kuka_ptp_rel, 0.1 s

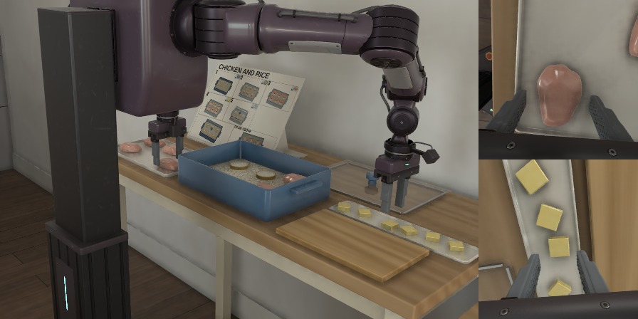R joints 93 62 -118 89 -64 2 31, 471 -393 62, 0 0 -100, -100 8 0, 44. L joints 89 71 -124 122 -59 -19 49, 320 290 34, 0 0 -100, 100 5 0, 76. Torso joints 852. Base. Camera -621 -1003 560, 66 68 -31, 73 -69 2

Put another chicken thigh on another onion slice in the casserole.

L: PTP_REL {A1 -0.37, A2 -0.29, A3 -0.09, A4 -0.38, A5 0.38, A6 -0.08, A7 -0.15}
L: GRIP(50.5)
